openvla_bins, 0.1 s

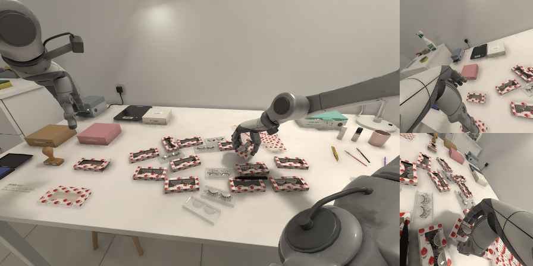R 174 63 647, 3 84 54, -74 -35 57, 48, tips 13 18 134, 25 81 135, 6 82 135, -11 82 132. L -326 -50 439, 7 85 53, 50 43 -75, 104, tips 9 10 133, 25 -112 135, 6 -113 135, -11 -113 131. Camera 1191, 0 -86 -51

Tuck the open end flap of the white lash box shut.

119 127 117 129 111 118 81 128 128 128 128 128 128 128 128 128 128 128 128 142 130 130 132 145 130 255 128 128 128 128 128 128 128 128 128 128 128 128
